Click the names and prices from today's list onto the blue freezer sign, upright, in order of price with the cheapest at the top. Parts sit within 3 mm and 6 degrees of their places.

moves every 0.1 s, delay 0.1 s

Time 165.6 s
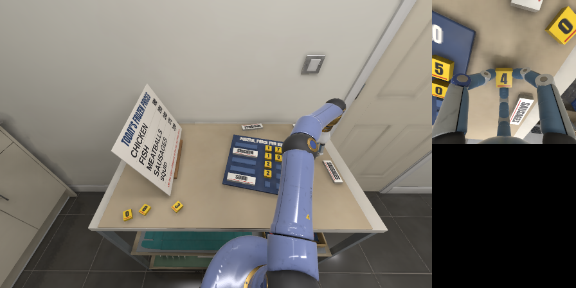C546 R615661397500600500595500468031t500476646i521512646m481511646e558593338

R468473485500509500500e456471499
R456477478500512500500e443466495
R449484473499514500500e438468489
R446491472499515500500e439473485
R445498473499515500500e443479483
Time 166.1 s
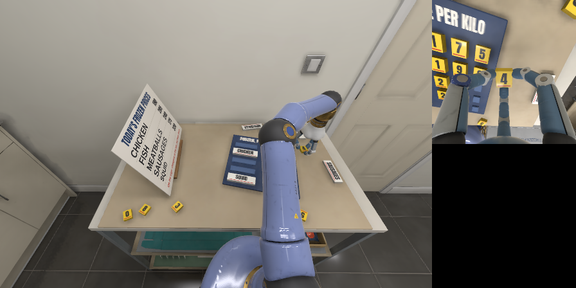C546 R597649388500600501588501452031t500476646i521512646m481511646e535578336

R446504473498515500500e447485481
R454511477498513500500e457492484
R466517482499509501500e468499488
R480516489499505501500e482503495
R491512494499503500500e492504499
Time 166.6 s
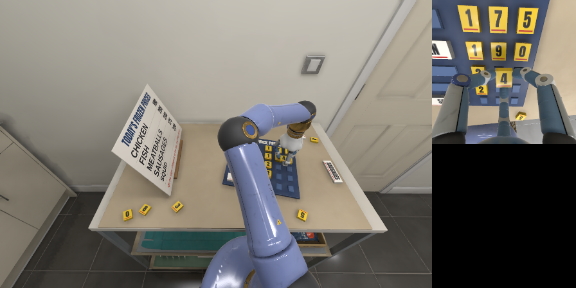C546 R573652375500600500574500433031t500476646i521512646m481511646e510571327

R497508499
R499504500499501500500
R500501500m508495497
hold
hold
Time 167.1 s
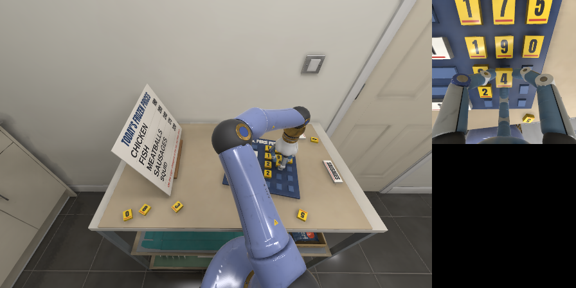C546 R570656374500600499572499430031t500476646i521512646m481511646e507572326

R500504499501499500500
R501508498
R501509498501499500500
R500508499
R500507500
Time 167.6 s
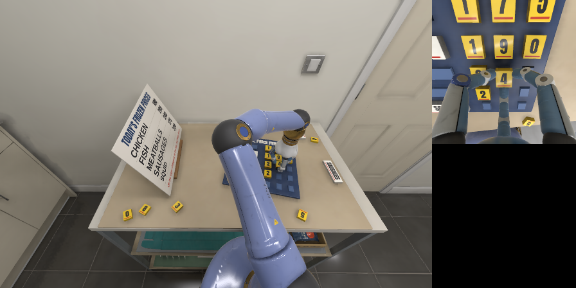C546 R570658373500600500572500431031t500476646i521512646m481511646e507572327

R500505500
R500504500
R500504500
R500504500
R500504500
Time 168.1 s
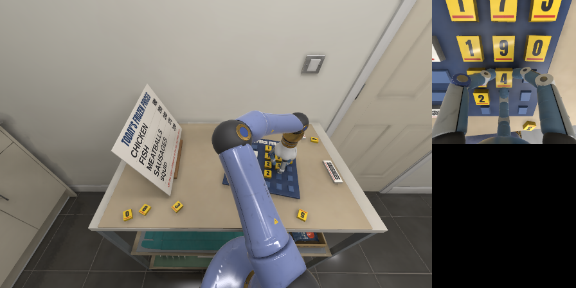C546 R570661373500600500572500431031t500476646i521512646m481511646e508573327

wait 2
R500502500
R500501500t500506498i493495497m505497498
Rt500502499i497498499m502499499
Rt500499500i501500500m499500500
Rt500499500i501501500m499501500
Rt500498500i502501500m498501500
R501501499m499501500
R501500499
R500493500m499501500
R500485501500498500500t500499500i499500501m500500501
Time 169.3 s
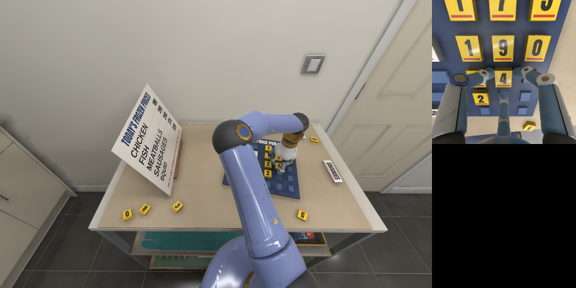C546 R571661373500600500573500431036t500473646i523512646m479512645e508573327

R502478507502488499500i494497501m505497501
R504476514503477498500i490495501m509495501e506489495
R507480525505466496500i489494500m510494500e510492499
R509487532506459495500t500503500i497499499m502499499e515495503
R510493535506456494500t500508498i495497496m505497496
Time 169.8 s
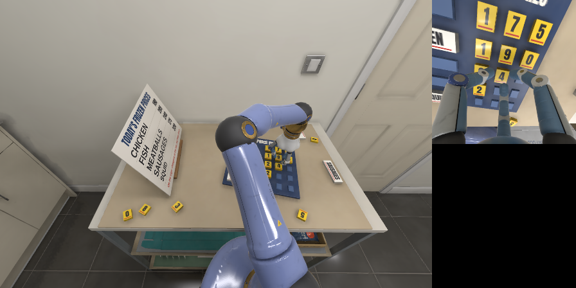C546 R572651380502600505590500457026t500472646i515509647m486508647e510569325

R510497534506456492500t500503501i497498500m503499500
R509500532506456491500t500506501m502499501
R508501531505456490500t500509501
R508502530505456489500t500505500i499500500e513503505
R509502529505457488500t500503498i494497497m506496497e512504505
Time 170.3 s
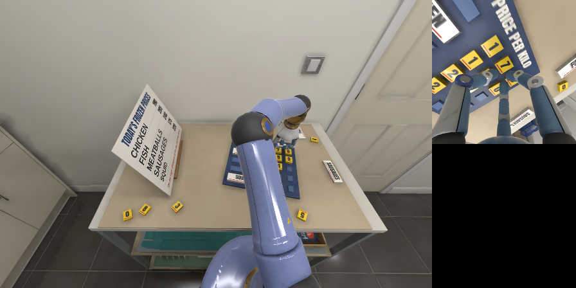C546 R577650397507598517593488535014t500481647i511506647m489506646e520568328

R509503528504457486500t500502500i499500500m501500500
R510503529503457485500t500501500i499499500m501500500
R510504529503458484500t500504499i496498498m503499499
R511504530503458483500t500507497i491495495m508495496
R511503531502458482500t500501501i502501501m498501501
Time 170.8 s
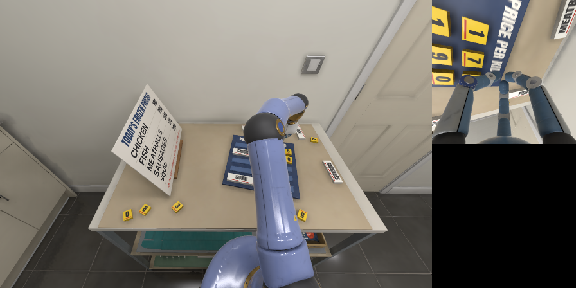C546 R582652413512595530536468588007t500485646i508505646m492505646e528571331

R512503533502459481500t500500501i499500500m501499500e518515510
R514503537501460480500t500498502i504503502m497503502e519521510
R514502538501462480500t500500501e522525512
R513501534501469483500
R509500527501478487500t500501500
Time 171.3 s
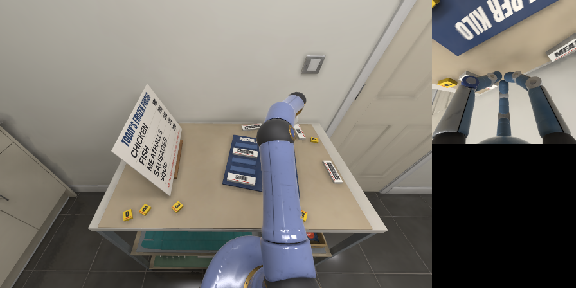C546 R589653432516589542456469584006t500487647i509505646m491505646e538580337

R505500516501488492500m499500500
R502500506
R500499501501499500500
R500500500
hold
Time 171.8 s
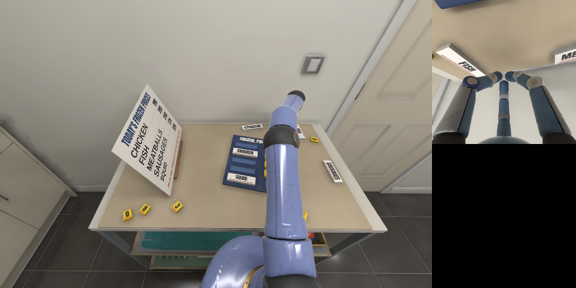C546 R592653440518587546436475572008t500488647i510506646m490506647e544587339

hold
hold
B500497500
B500486500
B500472500
B500460501
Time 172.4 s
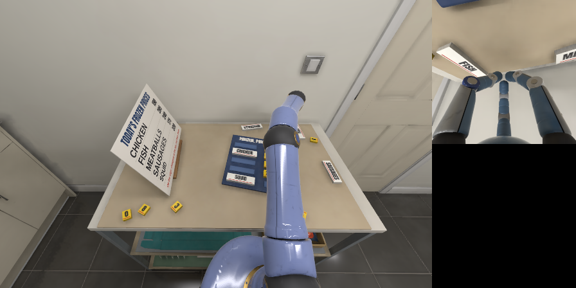C546 R592653440518587546436475572008t500488647i510506646m490506647e545587339

B500456501
B500458501
B500465500
B500478500
hold
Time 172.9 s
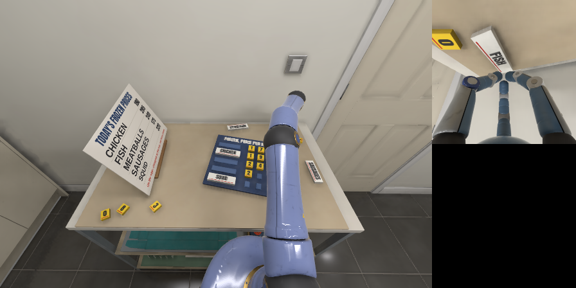C546 R592653440517587546436475572008t500488647i510506646m490506647e543587339

hold
hold
hold
hold
hold
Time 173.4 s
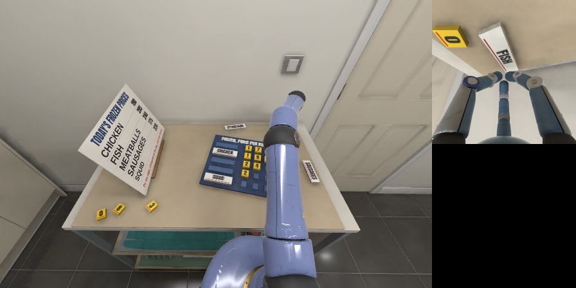C546 R592653440518587546436475572008t500488647i510506646m490506647e543587339

R500512500
R501523501
R501522501
R500513500
R500507500
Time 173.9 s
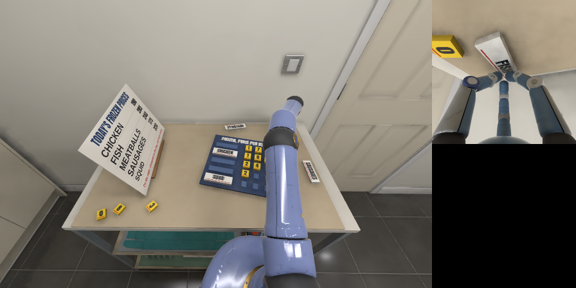C546 R592660440518587546436475572008t500488647i510506646m490506647e544590340

R500504499
R500503495
R500503489t500498501
R500502479
R500502470t500495502i502499501
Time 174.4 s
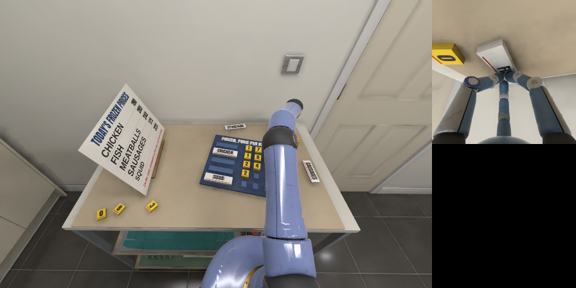C546 R592661438518587546436475572005t500491645i509507646m490506647e543587339

R500502466i503499501
R500502466t500494503
R500502466t500494503i504499501e494473485
R500502466t500493503e496476485
R500502472t500493503
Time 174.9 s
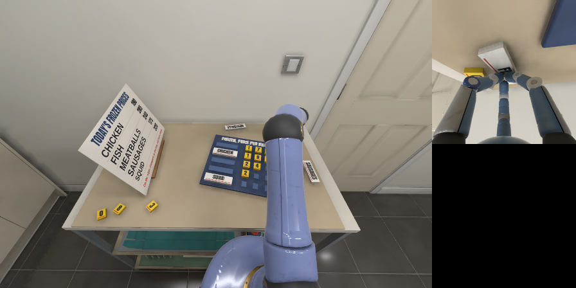C546 R592661421518586547435474572005t500491645i509506646m490506647e539571332

R500502479t500493503i504500501
R500503488t500492503
R500503495
Rt500492503
hold
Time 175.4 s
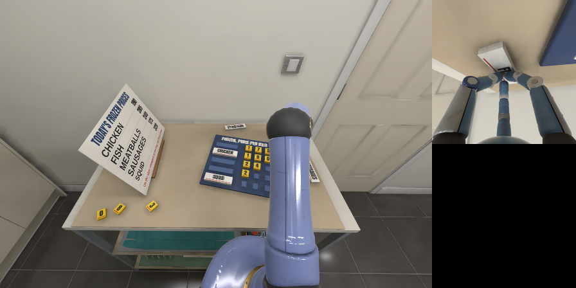C546 R592661413518587547435475572008t500489646i511506646m490506647e539564327

R500502500i503500502
R500495499t500492504
R501488499499502500500t500489503i506503501m497502500
R502485500498509502500t500487501i508505500m492505500
R500486502497518504500t500490498i510507499m488507500
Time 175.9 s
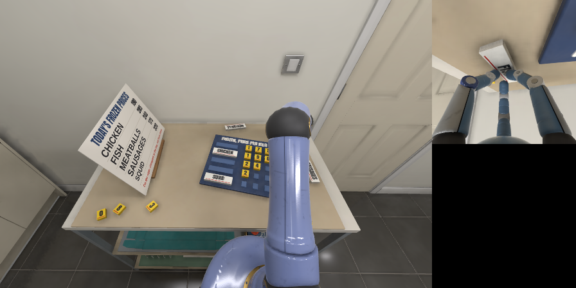C546 R592659412518587545436475573015t500481649i513506648m489506646e538564327

R501488503495527504500t500490498i512509499m485509500
R503487503495533503500t500488498i514509499m484509500
R504488503496536502500t500485499i516510500m483510500e477533518
R506491503497537500500t500483499i516510500m483509500
R508495503498537499500t500483500i516510500m483509500
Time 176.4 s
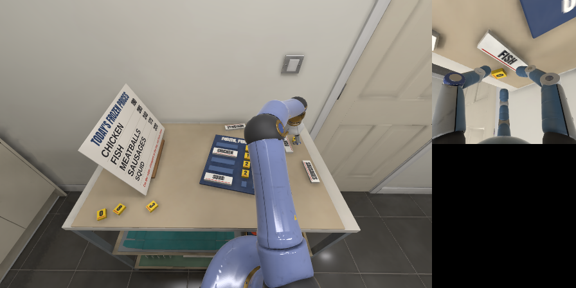C546 R594652413531591527480478596056t500463647i531518646m469518647e526574333

R510498503500535497500t500483500i516509500m484509500
R510503503501531496500t500483500i517509500m484510500
R507507502501526496500t500482500i517509500m484510500
R505507501501518497500t500481500i516509500m484510500
R503505500500510498500i513508499m487507499
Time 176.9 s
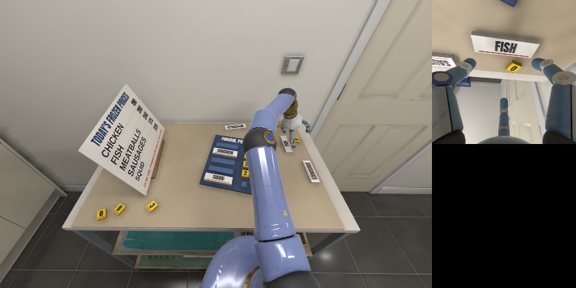C546 R599652414544590503537478591113t500435647i556532647m444532647e530592341

R501503500500505499500t500492500
Rt500504500i498499500m502499500
Rt500499500i501500500m499500500
Rt500495500i504502500m496502500
Rm495503500
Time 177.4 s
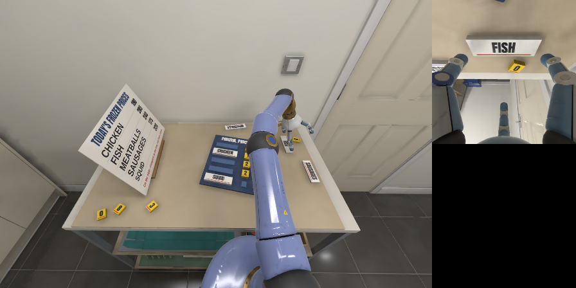C546 R599653414546589499545478586136t500425647i566538647m434538647e533595342

hold
hold
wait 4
R501500499
hold
hold
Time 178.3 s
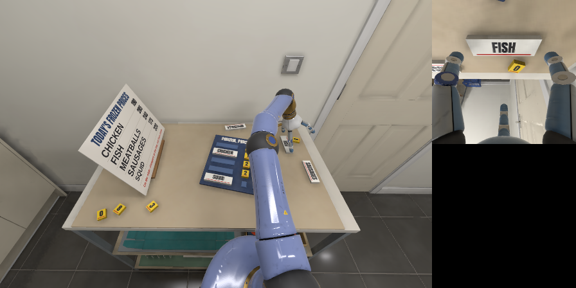C546 R600653413546589499545477586142t500417647i571541646m429541647e532595342

hold
R500507500
R500513500500501499500
R500514500
R500511500t500503500i497499500m502499500
R500508499t500504501i496498502m504498502
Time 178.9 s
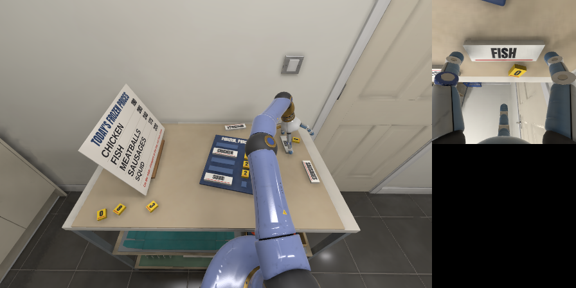C546 R600657413547588499546477586142t500417647i571541646m429541647e532597342

R500505500t500507502i491495503m509495503
R500502500t500499500i499500500m501500500
Rt500502500i496498501m503498501
Rt500506501i493495502m506496501
Rt500508502i489493503m510494503
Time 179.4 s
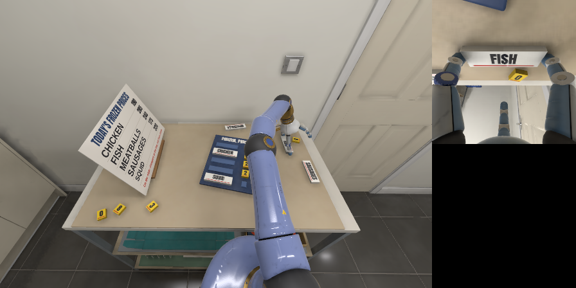C546 R600660413547588499546477586139t500421648i566539648m434538648e531598343

hold
Rt500508502i490491502m507496501
Rt500509502i492491502
Ri493490502
hold
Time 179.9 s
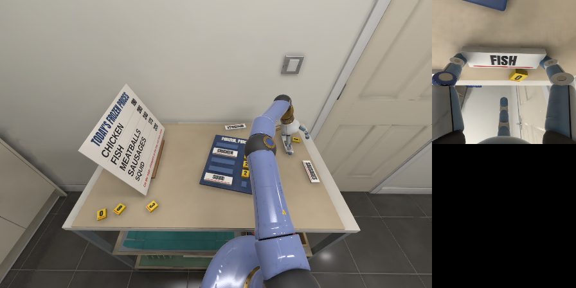C546 R600660413547588499546477586125t500424648i562540648m446531651e531598343

R500499500
R500492500
R498484498501501500500i493489502
R490480492501505500500e487491497
R480480484500511500500
R466482475500517500500i493488502
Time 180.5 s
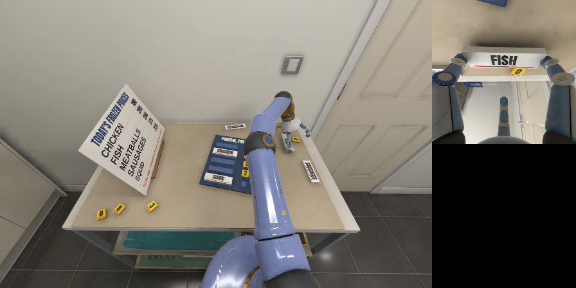C546 R598654412547588498548476584125t500424648i563539648m447531651e529595342

R457486467500523500500
R452490464499527500500
R450493465499530501500
R448496466499532501500e472501491
R447497468499533500500
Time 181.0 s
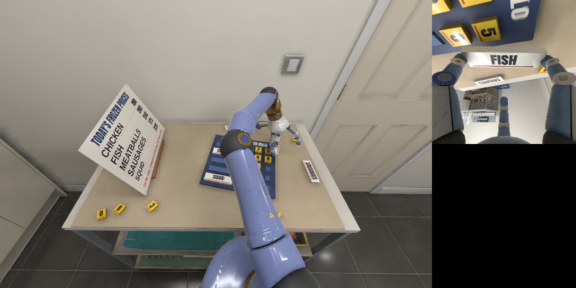C546 R576648396542589480578476558126t500424648i564539648m447531651e511589336

R446499472498534500500
R444500473498535501500
R443501474499535501500
R443500475499535501500
R443500477499534501500e487485486
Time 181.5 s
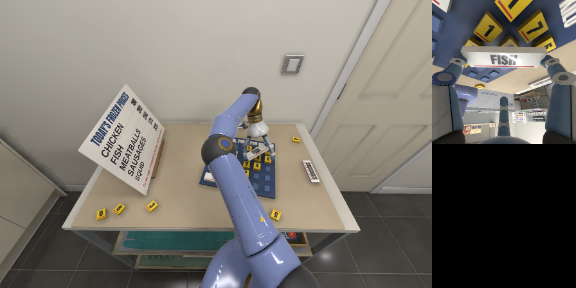C546 R547647380523589460597476503126t500424648i564539648m447531651e499589331

R442501477499532501500e490475483
R442502476499530501500e488475480
R444503477499527501500e487477478
R450505481499522501500e487483480
R459506484500517501500
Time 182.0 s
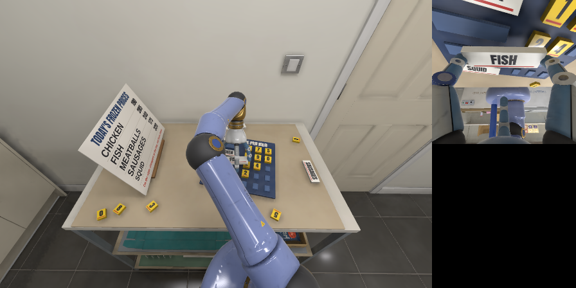C546 R516648368498588453584476451126t500424648i564539648m447531651e491579321

R472506489500511501500t499508502i492488503
R485506494500506501500
R495504498499503501500
R498502499
hold
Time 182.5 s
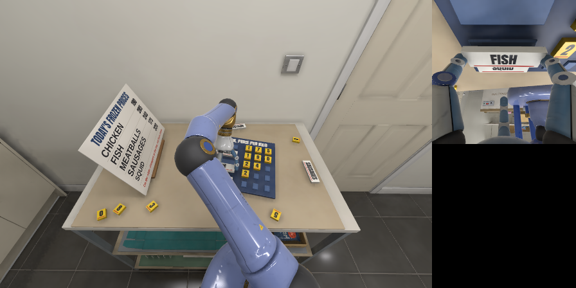C546 R503651363489588454574476437126t500424648i564538648m447531651e487576316

R500500500
hold
hold
R500503501500500501500
R500507501499500501500
R501508501499500501500
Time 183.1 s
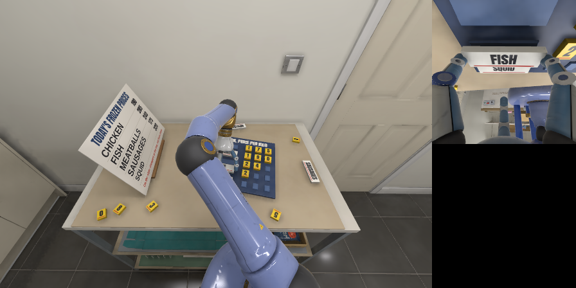C546 R503652364488588453574477437126t500424648i564538648m447531651e487577317

R501508501
R500506500
R500505500
R500504500
R500504500
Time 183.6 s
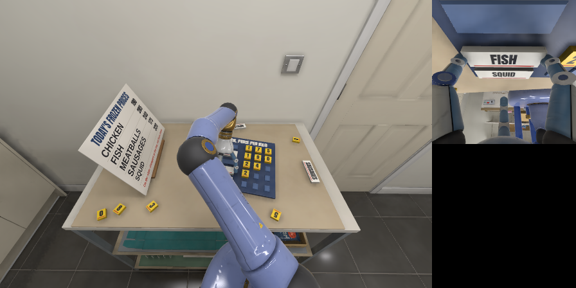C546 R503656364487587453574477437126t500424648i564538648m447531651e487579318

R500503500
R500504500
hold
hold
hold
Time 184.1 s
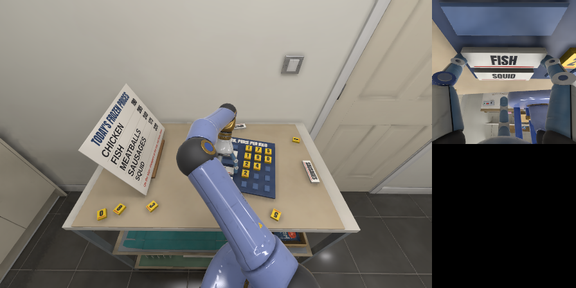C546 R503657364488588453574476437126t500424648i564539648m447531651e487579319

R500501499
R500500499t499506501i493492502
Rt500502501i498497501
Rt500499500i500501500
Rt500499500i501501500m499501500
Rt500498500i502501500m498501500
Rt500498500i502501501m497502501
Rt500495499i503501500m493504500
Rt500497499i505500499m489506498
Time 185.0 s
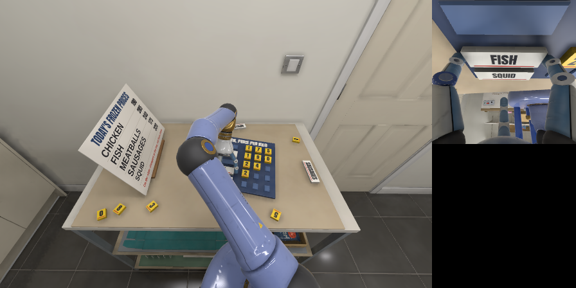C546 R503656364488587453574477437132t500420648i565541648m444532651e487579318

Ri507500499m489506497
Ri508500498m491505497
R501499500i507499498m494504497
R501493500i505498498
R502485500i503498499m498501499
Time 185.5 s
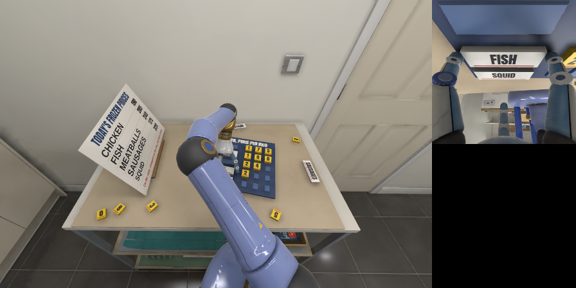C546 R503656364488587453574476437142t500418647i573542646m431540648e487579318

R511480501502496502500i499500500
R524480501504492504500i497500501e509487499
R539483502506487506500m499500500e514486501
R551487503507482507500
R557491503508479507500i499500500
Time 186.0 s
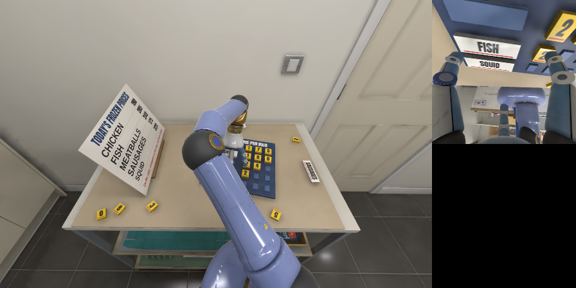C546 R515647364488590457584486447142t500418647i572541646m429541647e491573317

R558494503509477507500
R558496502510475507500e525485504
R559497502511473507500e526486504
R558498503511472506500e528487503
R558500503511471506500e531489503
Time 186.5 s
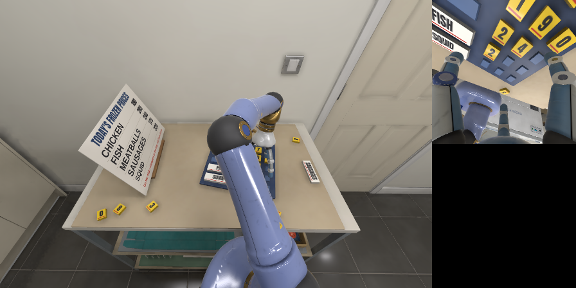C546 R546645366491595469599506488142t500418647i571541646m429541647e505564320

R559501503511471505500e532490503
R559502502510471504500
R559503502510470503500
R559504502510471502500
R559505503509472501500
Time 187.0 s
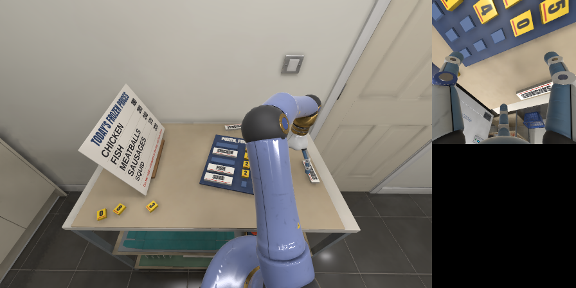C546 R576646367494598483590512542142t500418647i571541646m429541647e523560322

R559507503509473500500e536503505
R558510503508475499500e536507506
R556512502507477499500e537510506
R548515502506481499500
R538517502505486499500
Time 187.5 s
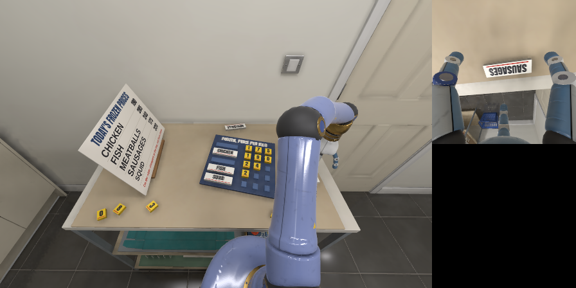C546 R607651369498600495561505579142t500418647i571541646m429541647e544562325

R523515502503491499500
R510511501502495499500
R503507500
hold
hold
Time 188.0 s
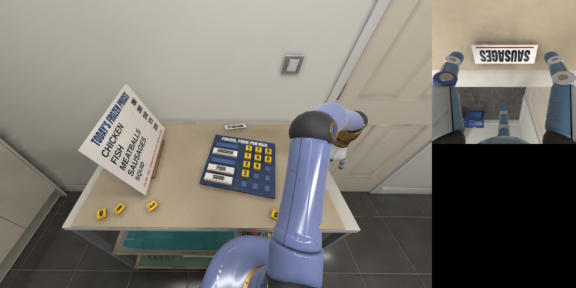C546 R615657369499600499552501586142t500418647i571541646m429541647e553566327

hold
R500507501
R500515502
R500516501
R500511500t500503500i497499500m503499500
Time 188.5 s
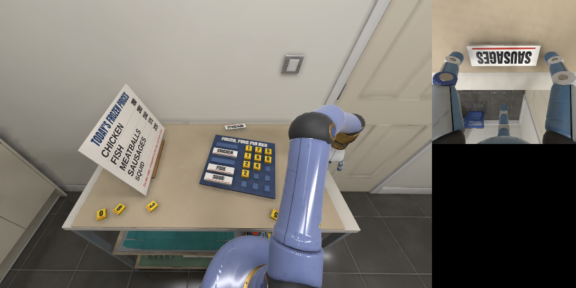C546 R615661370499600499552501586142t500418647i571541646m429541647e553567327

R500507500t500503501i496498502m504498501
R500505500t500507502i491495503m509495503
Rt500501500i499500500m500501500
Rt500503501i496498501m503499501
Rt500506502i492495502m506497502
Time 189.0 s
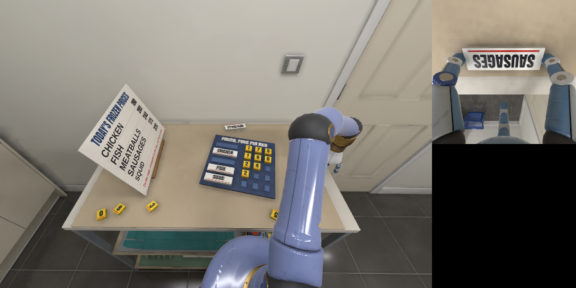C546 R616664370499600499552501586139t500422647i566539648m434538649e554569328

Rt500509502i489492503m510494503
hold
Rt500508502i491491503m506496501
Rt500508501i492490502m504498500
hold
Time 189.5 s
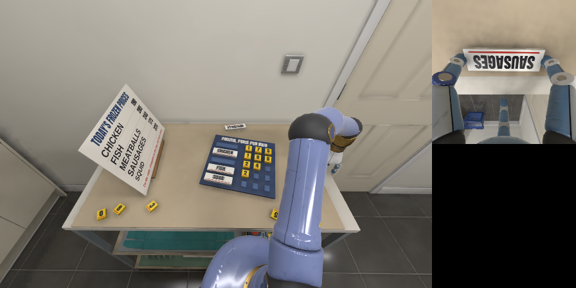C546 R616664370499600499552501586128t500424648i563539648m444532651e554569328

hold
R500492500
R498484500500499500500
R490478504500496500500i493489503
R480477509500493500500
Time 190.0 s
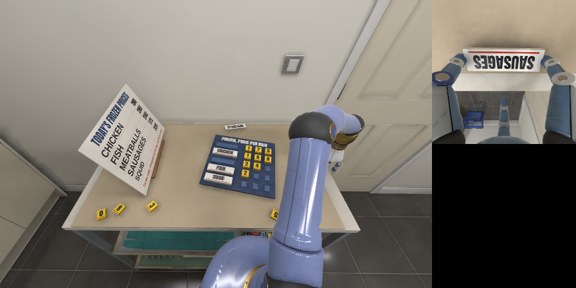C546 R615660370499600499551501586126t500424647i563539648m446532651e553567327

R466479516500489500500e478489496
R455483521500485500500e473490497
R449487524500482500500e473491497
R448490524500481500500e476493496
R449493524500480500500i492488502e478496497
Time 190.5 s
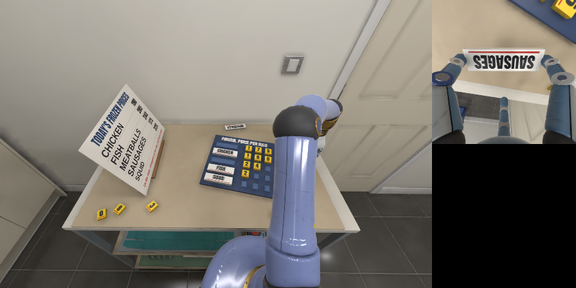C546 R594651380500600500527500596126t500424647i564539648m446532651e542562325

R448494525500479501500e480499499
R448495525500478501500
R448496524500478500500
R448497525500477500500
R448498525500477500500
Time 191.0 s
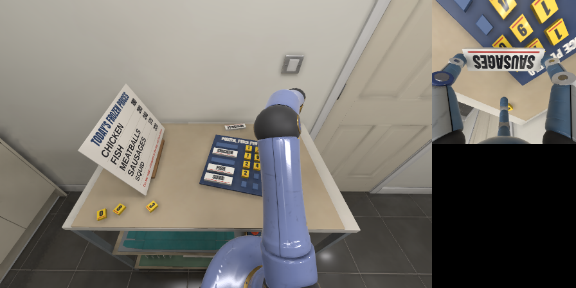C546 R567648393500600500488500599126t500424647i564538648m446532651e531561324

R448500525500478500500
R448502525500478501500
R448502525500479501500t499509503i493488503
R449504525500480501500e485523512
R448506525501481500500
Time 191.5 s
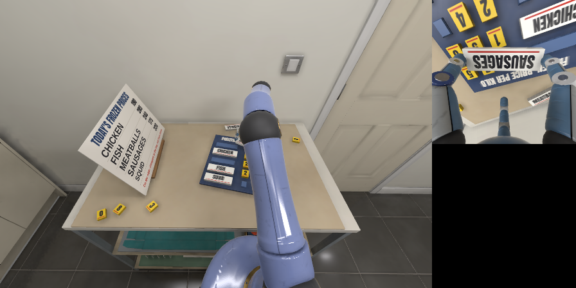C546 R539649407500600499450501586127t500423647i565538648m446532651e523568328

R449509524501483500500
R457511521500486501500
R466513517500489501500
R480512511501493501500
R491509505501497501500
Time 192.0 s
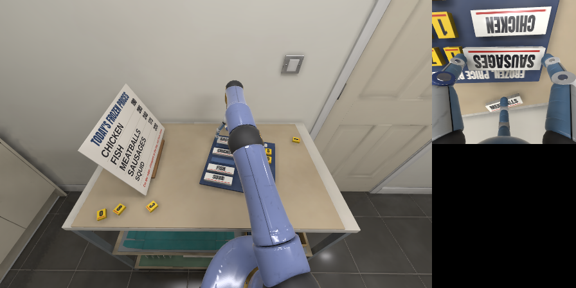C546 R517654417501600499429501570127t500424648i566538648m446532651e518584336

R498505502
R500503501
R500501500
hold
hold
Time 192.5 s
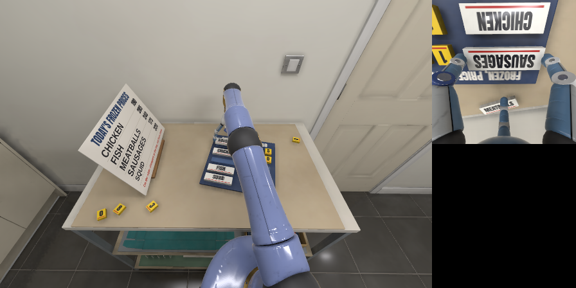C546 R516656419500600499428500569127t500424648i566538648m446532651e518587338

R499503499500500499500
R498507499500500498500
R498508499t499508502i490489503
R500507500
R500506500
